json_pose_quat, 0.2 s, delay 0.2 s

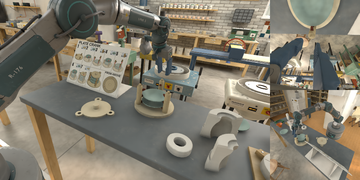R 762 -290 1041, 35 -7 -93, 33 94 5, 37. Base. Camera -14 -467 1316, 82 34 -46, 41 -91 6
{"arm": {"position": [0.762, -0.290, 1.041], "rotation": [0.181, 0.172, 0.968, -0.005], "gripper": 0.037}, "base": [0.000, 0.000, 0.000]}

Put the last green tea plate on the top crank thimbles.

{"arm": {"position": [0.764, -0.288, 1.040], "rotation": [0.181, 0.172, 0.968, -0.006]}, "base": [-0.004, -0.028, 0.000]}
